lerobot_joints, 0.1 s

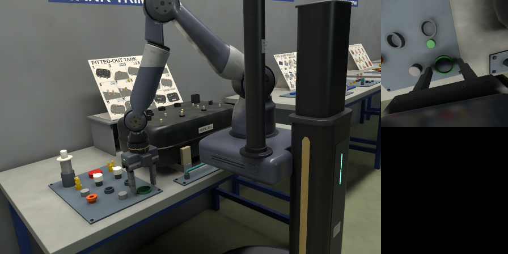R joints -59 54 103 0 24 59, 257 331 22, 0 0 -100, 0 -100 0, 66. Torso joints 495. Base. Camera -521 791 447, 73 -64 -26, -67 -74 -7
{"j1.pos": -59.2, "j2.pos": 53.5, "j3.pos": 102.5, "j4.pos": -0.2, "j5.pos": 23.9, "j6.pos": 59.5, "grip.pos": 60, "t1.pos": 494.9, "forward.pos": 0.0, "left.pos": 0.0, "turn_left.pos": 0.0}

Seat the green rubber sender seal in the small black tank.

{"j1.pos": -59.2, "j2.pos": 54.6, "j3.pos": 102.2, "j4.pos": -0.2, "j5.pos": 23.2, "j6.pos": 59.5, "grip.pos": 60, "t1.pos": 494.9, "forward.pos": 0.2, "left.pos": -0.2, "turn_left.pos": 0.0}
